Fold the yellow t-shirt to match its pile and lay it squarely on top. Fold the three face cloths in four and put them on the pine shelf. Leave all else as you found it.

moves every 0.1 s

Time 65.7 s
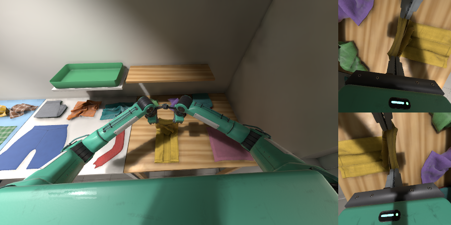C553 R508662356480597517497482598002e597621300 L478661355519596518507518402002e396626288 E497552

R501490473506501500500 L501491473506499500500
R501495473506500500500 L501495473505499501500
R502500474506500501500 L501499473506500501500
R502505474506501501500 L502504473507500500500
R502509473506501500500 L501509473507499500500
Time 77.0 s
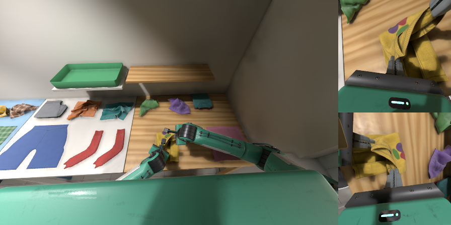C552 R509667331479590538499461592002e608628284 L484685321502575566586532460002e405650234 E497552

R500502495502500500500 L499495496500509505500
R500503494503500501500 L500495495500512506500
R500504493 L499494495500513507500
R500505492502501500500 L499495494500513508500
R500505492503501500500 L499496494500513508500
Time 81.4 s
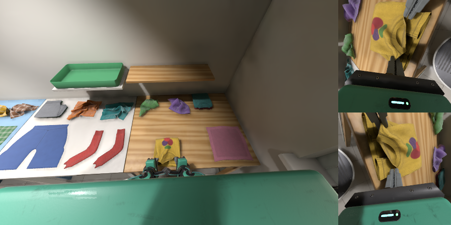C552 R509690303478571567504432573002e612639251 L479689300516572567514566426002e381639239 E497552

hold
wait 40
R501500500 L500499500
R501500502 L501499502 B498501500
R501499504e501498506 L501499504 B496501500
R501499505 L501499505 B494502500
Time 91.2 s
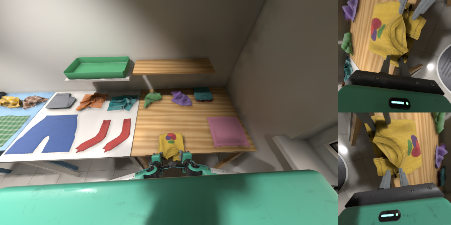C552 R517690312478570568504431573024e617635254 L486690308516571569514567427024e389643243 E497552

hold
hold
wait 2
R500498496502499498500 L500498496501502503500
R500497491503497496500 L500496492503503505500
R500496486505496494500 L501495487505505507500
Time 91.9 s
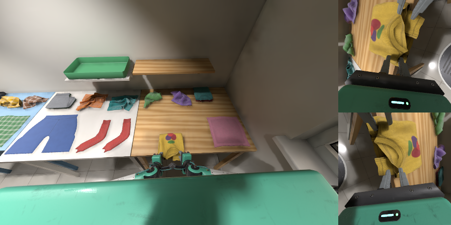C552 R517690310479569569501430571024e617635253 L486689307515570570510569428024e389643243 E497552

R500496483506495493500e500501497 L501496483506507509500e499500499
R499496482507494492500 L501497482507507510500e499500500
R499498483507494492514 L500498484507506510513e500500497
R499500481509496496500 L501500483509504506500
R500501479512499500523 L501501481512502502517
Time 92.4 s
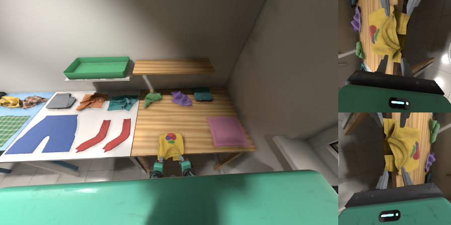C552 R517689301480562576486422561038e617636249 L487688298513562577491578438037e389643240 E497552

R500502478513500502500 L502502481514501499500
R500502480514500503520 L502504483514501498519
R499504487514500504500 L502506489514500498500
R498505495514500504518 L502506496514500498518
R498507500513500503500 L502507501513500497500
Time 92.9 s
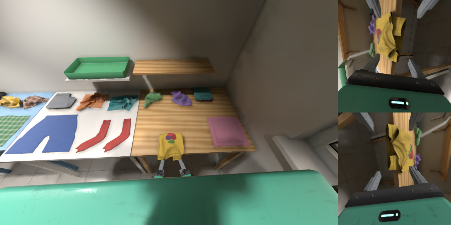C552 R516691293477540589490408539091e616638241 L488691292515540590493592460091e390645234 E497552

R498508503511500503509 L501508503511501498509
R498507505508500502500 L501506504509501499500
R498505505506500502500 L501504504507500499500
R499502503504500501500 L500502503
R500500500
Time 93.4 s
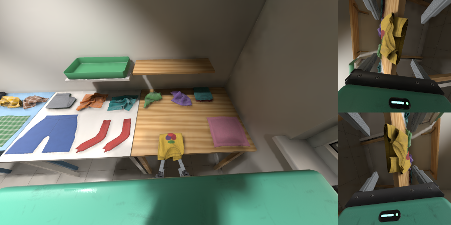C552 R516694295476526594494403525100e612640241 L488694294516526595495597474100e393646234 E497552

hold
L500500499
R500499500
R500500503499500500500e501500506 L500500503
R501501507499500500503 L500501507
R501502512499500499500 L500501512499500500500e501500510
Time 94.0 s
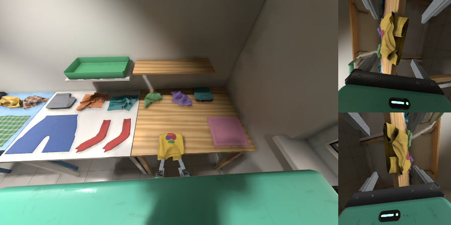C552 R516694297476526593494404526103e612640243 L488694296516526595495597474100e393646235 E497552

R500503515498500499500 L500501514498500500500
R499502516 L500501516498500500500
R500501516499500500500 L499501516
R500501516499500499500 L500500515499500500500
R500500517498500499500 L500500516499500500500
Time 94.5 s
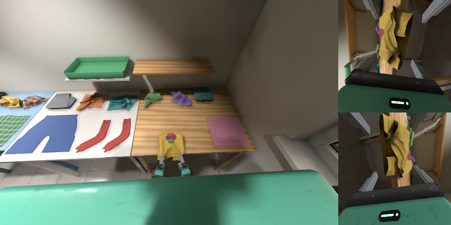C552 R516696305476529593493404528103e612640246 L488695303516529594495596472100e394646240 E497552

R499499518 L499500517499500500500
R499499518 L499500516499500500500
R499500514 L499499512
R500499509499500500491 L500498508499500500491
R500498503
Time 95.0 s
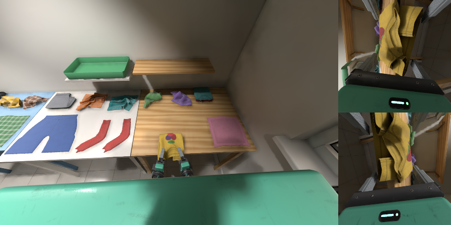C552 R516696314476531592492405530103e611640250 L488695311516530594495595470100e394645243 E497552

R500496500499500500491 L500497500499500500491
R500495497 L500496497
R500494497500500500491 L499494497500500501491
R500493497e503498503 L499493497e498498502
R500491497500500500491 L500492497500500500491e498498503
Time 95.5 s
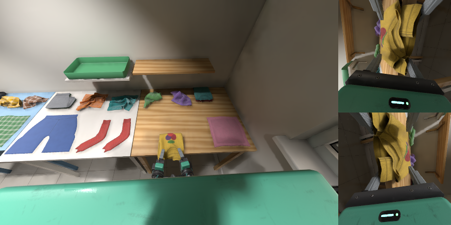C552 R516693314476532592492405531079e612639251 L488693312516532594494595469074e393645243 E497552

R500491497 L501492497
R500493496500500499491 L500493497500500500491
R500493496 L500494497
R500494497499500500491 L500495497499500500491
L500497498
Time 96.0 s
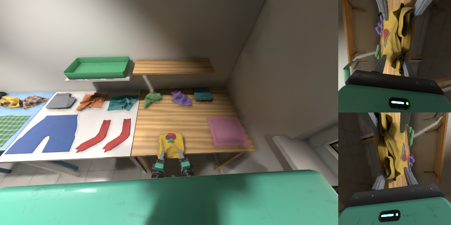C552 R516690312477533592492406532052e614638250 L488690310516533593494595468047e392645243 E497552

R500498500500500500491 L499498500500500500491
R500499502500500500500 L499499502500500500500
R499500504499500500491 L500500503499500500491
R499501505 L500500504
R499501505500500500491 L500501504499500500495
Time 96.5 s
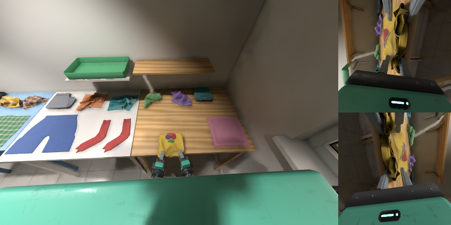C552 R516690314477534591492406533034e613638251 L488690312516534593494594467029e392644244 E497552

R500501504 L500501503
R500501502499500500491 L500501502500500500491
R500502500 L500502500
R500503498500500499493 L500504498500500500493
R500504498 L500504497
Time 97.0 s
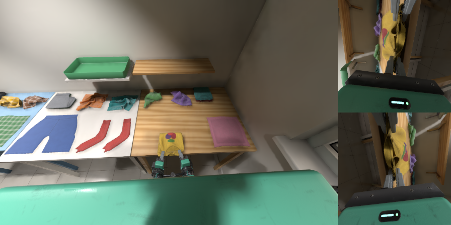C552 R516691315477535591492406534009e613638251 L488691313516534593494594466008e392645244 E497552

R500504498500500500497 L500503497
hold
R500500499500500500503
R500499499500500500497 L500500499500500500497
R500499499500500500497 L500500499500500500497
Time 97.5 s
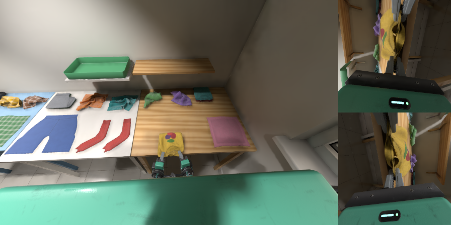C552 R516693315477535591491406534005e613639251 L488692312516534593494594466007e393645244 E497552

hold
hold
R500499499500500500497 L500499499500500500497
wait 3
R499494503 L499494503
R499488507 L499488507
R499482511499500500500 L499481512501500500500
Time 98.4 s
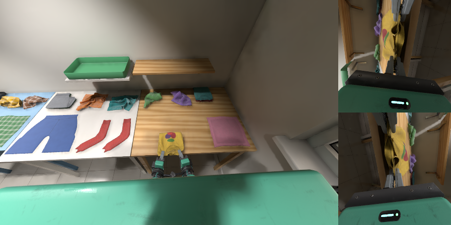C552 R516691316477535591491406534005e613638252 L488691313516534593494594466006e392644245 E497552

R499477514498500500500 L499477515502500500500
R499475516498500499500e506493515 L499475517e496496513
R500474517498500499500 L498474517501499499500e496495514
R500475517 L498475517501499499500
R499475517499500500500 L499475517502500500500
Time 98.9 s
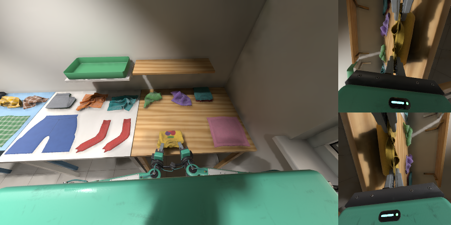C552 R515678325477538590490408537005e616635258 L488678323515532593495595468006e390642250 E497552

R499475516498500500500 L500475517
R500475518 L500475518
R501476518499500500500 L500475518501500499500
R501476518499500500500 L500476518
R502476518499500499500 L501476518501500500500e500495517
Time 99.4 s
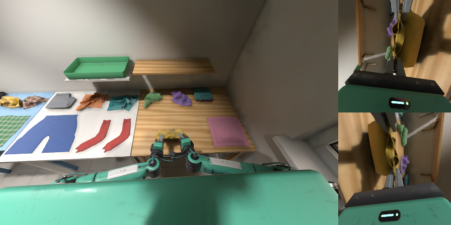C552 R515666334477540589490409539005e617631265 L488666332516530594495595470006e390640256 E497552

R502476519499500499500 L502476519501500500500e502495519
R502476519499500500500 L502476519501500500500e503496517
R502477519498500500500 L502477518501500500500e503496516
R502479517 L502478517e503495516
R502481516 L502481515501500500500
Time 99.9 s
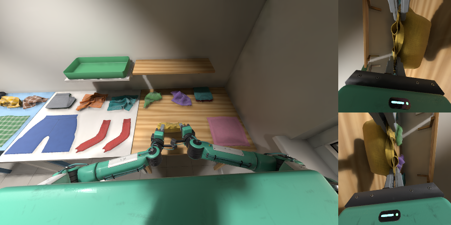C552 R517652345477543587489410542005e618627274 L489652343516529594495596472006e391638265 E497552

R502485512499500500500 L501485512
R502489508 L501489508501500499500
R501493504 L501493504
hold
hold
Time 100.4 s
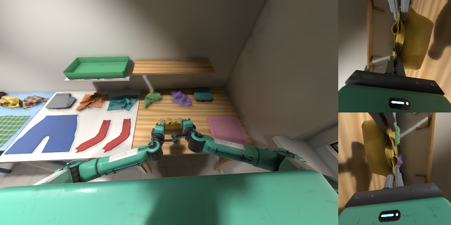C552 R518648350477544587489410542005e619624277 L490648347516528595496596473006e392637268 E497552

hold
hold
hold
R500500498
hold
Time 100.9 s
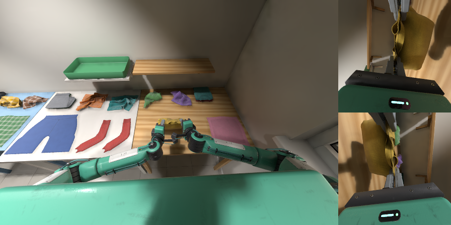C552 R518648350477544587489410542005e619624277 L490648347516527595496596473006e392637268 E497552

hold
hold
hold
hold
hold
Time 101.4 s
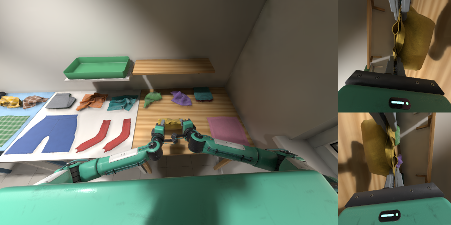C552 R518648349477544587489410542005e619624277 L490648347516527595496596473006e392637268 E497552

R499499499e496507493
Re491519478
Re486526468
Re482527465
Re479527464
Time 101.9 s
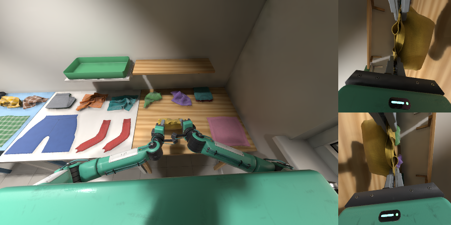C552 R517648349477544587489410543005e614634265 L490648347516527595496596473006e392637268 E497552

R500499500e476526463
Re473524463
Re469522463
Re466521464
R500499499e464519465
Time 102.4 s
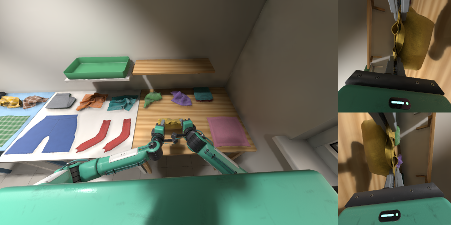C552 R517648350477544587489410543005e599646245 L490648348516527595496596473006e392637268 E497552

Re460517466
Re458513468
R500499499e456511470
Re462507476
hold
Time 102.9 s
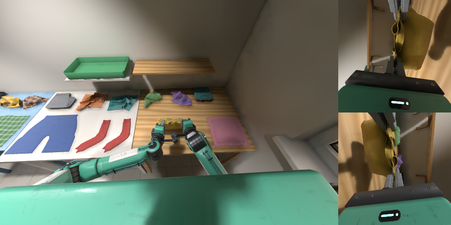C552 R517648350477544587489410543005e578653228 L490648348516527595496596473006e392637268 E497552

R500499499500501500500
hold
hold
hold
hold
hold
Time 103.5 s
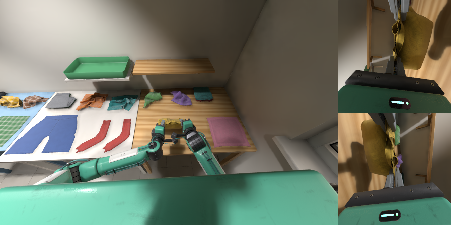C552 R517648350478544587489410543005e576653227 L490648348516527595496596473006e392637268 E497552

R506499505500499500500 L505499504500499500500
R512499513500497500500 L512499510501497500500
R518499521500495500500 L519500517502495500500
R523500526499494500500 L524500521502494500500
R525499528499494499500 L526499523502494500500
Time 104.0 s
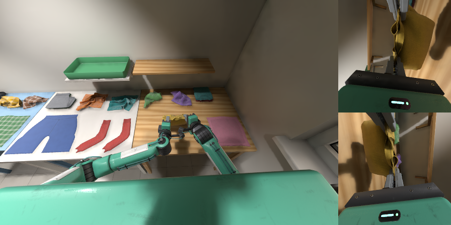C552 R524648358472544585487410542005e588651237 L497648355510526596497597475006e403640272 E497552

R525499528500494499500e536486531 L526499523502494500500e538503519
R524499527500494500500e534484529 L525499522502494500500
R523498527499494500500e534481529 L525498522502495500500
R522498526499494500500 L523498520502495500500
R520498523500495500500 L520499518501495500500
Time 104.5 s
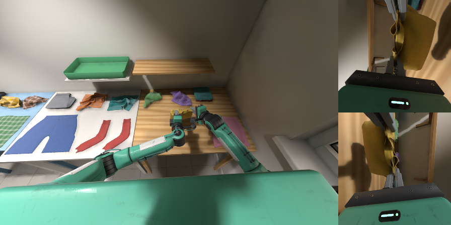C552 R538648375463545581481411541005e606642252 L511648368499522598500598478006e423640281 E497552

R515499517500496499500 L516499514501496500500
R510499512 L511499509501497499500
R505498506500499500500 L504499504
hold
hold
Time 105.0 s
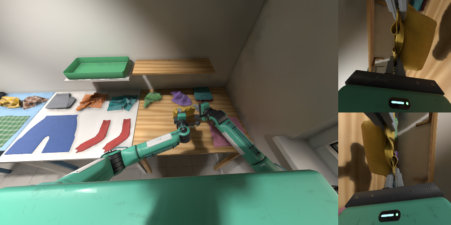C552 R542648379460545580480411540005e613636258 L515648372495521598501598479006e432640283 E497552

R498499498500500499500 L499499498
hold
hold
hold
R499499499
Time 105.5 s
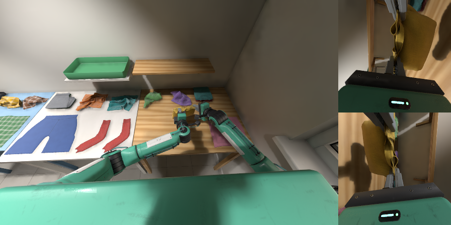C552 R542648379460545580480411540005e613636258 L516648372495521598501598479006e431640283 E497552

hold
R498499499 L498499499
hold
hold
hold
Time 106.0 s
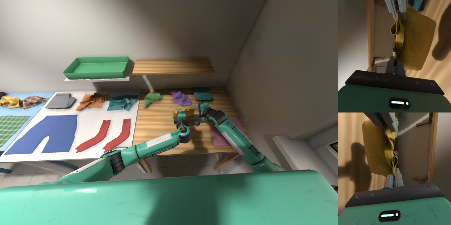C552 R542648379460545580479411540005e613637258 L515648372495521598501598479006e431640283 E497552

hold
hold
hold
hold
R499498499e490508497
Re477517492
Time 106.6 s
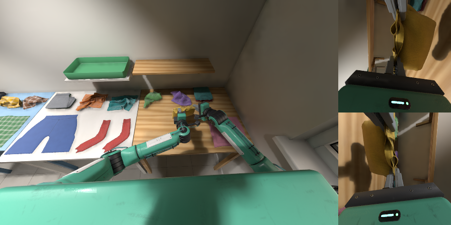C552 R542648379460545580479411540005e611638257 L515648372495521598501598479006e431640283 E497552

Re468521489
Re464520488
Re461519489
Re459518491
Re456517492
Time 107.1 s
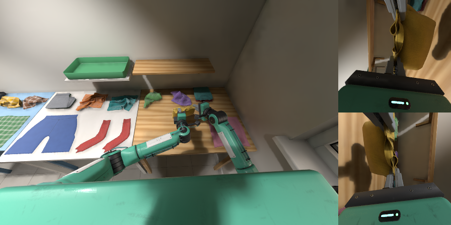C552 R542648379460545580479411540005e593648251 L515648372495521598501598479006e431640283 E497552

Re454514494
R499498500e454511496
Re468507498
R500499499
hold
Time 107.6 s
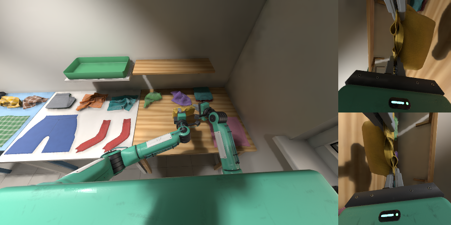C552 R542648380460545580479411540005e575653248 L516648372495521598501598479006e432640283 E497552

hold
hold
hold
hold
B505498497
R499499499 B515495492
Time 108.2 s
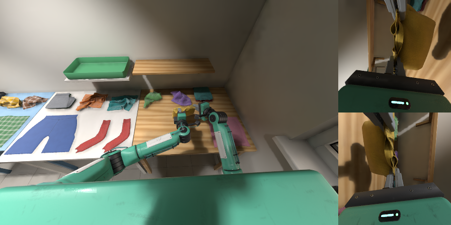C552 R542647380460545580479411540005e575653249 L516648372495521598501598479006e432640284 E497552

B526491486
B537487480
B545484476
B551482472
L500498498 B555480470
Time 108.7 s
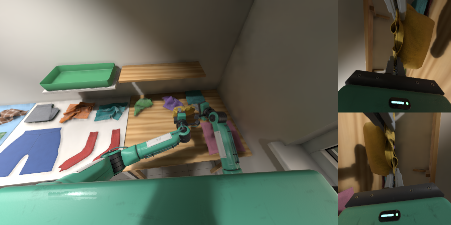C552 R542648380460546580479411541005e575653249 L516648372495521598501598479006e432640283 E497552

B555480470
B554480470
B551481472
B545484475
B537487480
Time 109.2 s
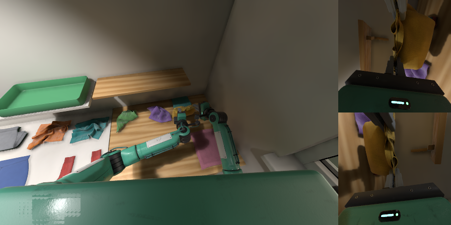C553 R542648379460546580479411541005e575653247 L515648371495521598501598479006e431640282 E497552

B527491485
B515495492
hold
hold
hold
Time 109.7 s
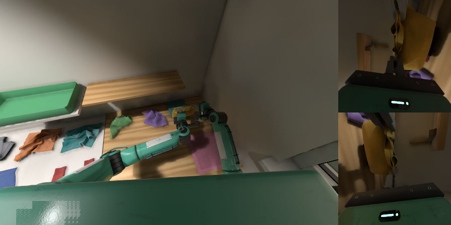C553 R542647379460545580479411540005e575653248 L515648371495521598501598479006e431640283 E497552

hold
hold
R500500500
L499499498
hold
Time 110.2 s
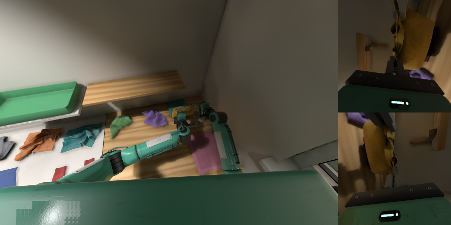C553 R542648379460545580479411540005e575653248 L515648372495521598501598479006e431640283 E497552

hold
hold
hold
hold
hold
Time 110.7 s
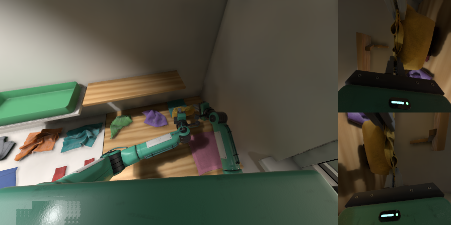C552 R542648379460545580479411540005e575653248 L515648372495521598501598479006e431640283 E497552

hold
hold
R499499499
hold
hold
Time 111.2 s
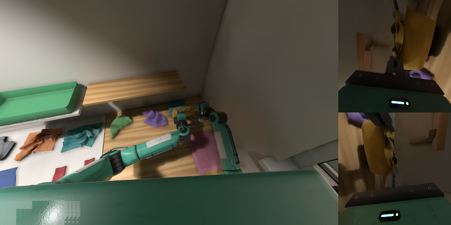C552 R542648379460545580479411540005e575653248 L515648372495521598501598479006e431640283 E497552

hold
hold
hold
hold
hold
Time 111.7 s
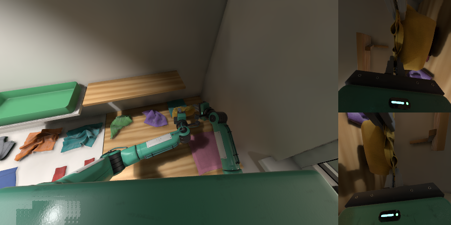C552 R542648379460545580479411540005e575653248 L515648372495521598501598479006e431640283 E497552

hold
hold
hold
hold
R498500505 L498500505
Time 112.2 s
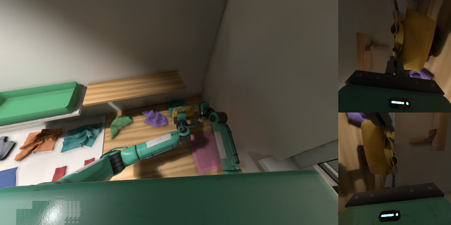C552 R542648379460545580479411540005e575653248 L515648372495521598501598479006e431640283 E497552

R496501512 L496501512501500500500
R494503520501500501500 L494502520
R493504525e493497522 L493503524502500500500
R492504526502500501500e492496524 L492503527
R492503526e493495524 L492503527502500500500
